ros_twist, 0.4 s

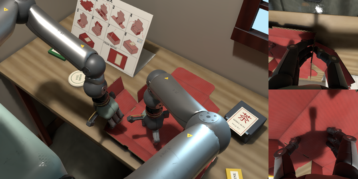R 533 -34 20, 1 1 -100, 62 79 1, 75, tips 0 -46 145, 23 46 147, 0 47 147, -23 46 147. L 454 107 65, 16 -6 -99, -3 100 -7, 0, tips 0 8 144, 23 -6 146, 0 -7 146, -23 -9 147. Base. Camera 66 -349 990, 47 41 -78, 65 -76 -1

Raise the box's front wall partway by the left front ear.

right_twist: {linear: {x: 0.000, y: 0.000, z: 0.000}, angular: {x: 0.00, y: 0.00, z: 0.00}}
right_gripper: {position: 0.060}
right_thumb: {thumb_x: 0.000, thumb_y: -0.004, thumb_z: 0.003}
right_index: {index_x: 0.000, index_y: 0.000, index_z: 0.000}
right_middle: {middle_x: 0.000, middle_y: 0.000, middle_z: 0.000}
right_ring: {ring_x: 0.000, ring_y: 0.000, ring_z: 0.000}
left_twist: {linear: {x: 0.087, y: 0.003, z: -0.041}, angular: {x: -0.02, y: 0.35, z: 0.01}}
left_gripper: {position: 0.000}
left_thumb: {thumb_x: 0.000, thumb_y: 0.002, thumb_z: 0.002}
left_index: {index_x: 0.000, index_y: -0.002, index_z: 0.001}
left_middle: {middle_x: 0.000, middle_y: -0.002, middle_z: 0.001}
left_ring: {ring_x: 0.000, ring_y: 0.003, ring_z: -0.002}
cmd_vel: {linear: {x: 0.000, y: 0.000}, angular: {z: 0.000}}
